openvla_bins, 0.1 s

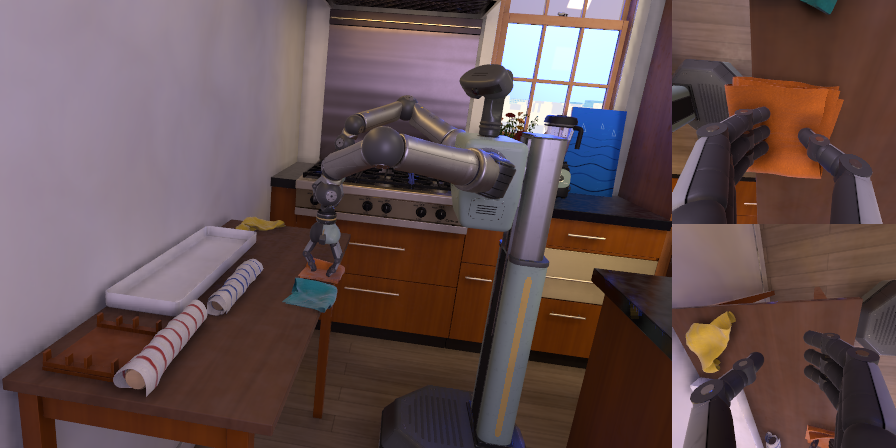R -45 -90 1872, -33 91 24, 93 36 -6, 46, tips 0 -33 145, 23 31 147, 0 31 147, -23 31 147. L -43 134 1479, -9 96 27, -98 -13 12, 32, tips 0 26 144, 23 -25 147, 0 -24 147, -23 -25 147. Base. Camera 545, 8 -96 -27

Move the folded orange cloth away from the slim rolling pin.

128 128 128 128 128 128 94 128 128 128 128 128 128 128 128 128 128 128 128 126 127 127 128 128 128 66 128 128 128 128 128 128 128 128 128 128 128 128 128 128 128
